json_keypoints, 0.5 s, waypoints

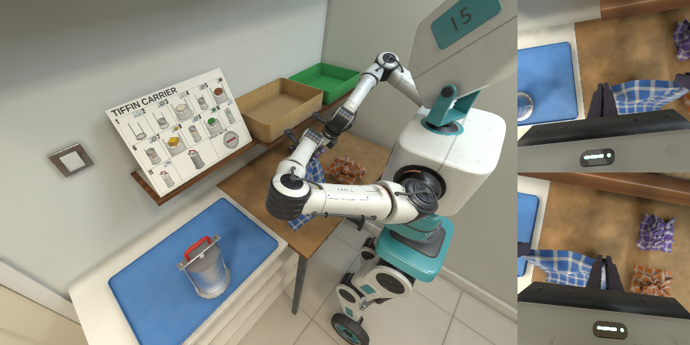R 456 -1 214, 41 -2 -91, -6 -100 0, 9. L 469 181 216, 41 -3 -91, -6 -100 0, 2. Base. Camera 62 746 900, 51 -52 -69, -75 -66 -5
{"right": {"points": [406.0, 0.9, 323.3, 456.6, 13.1, 214.2, 455.0, -15.9, 214.1]}, "left": {"points": [419.8, 184.1, 325.0, 468.8, 169.9, 215.8, 470.1, 191.6, 215.8]}, "base": [0.0, 0.0, 0.000]}

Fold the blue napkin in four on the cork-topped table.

{"right": {"points": [435.3, -15.3, 382.4, 482.8, -5.1, 271.8, 481.1, -31.7, 271.9]}, "left": {"points": [447.1, 167.9, 381.6, 493.3, 153.4, 271.2, 494.6, 176.0, 271.2]}}
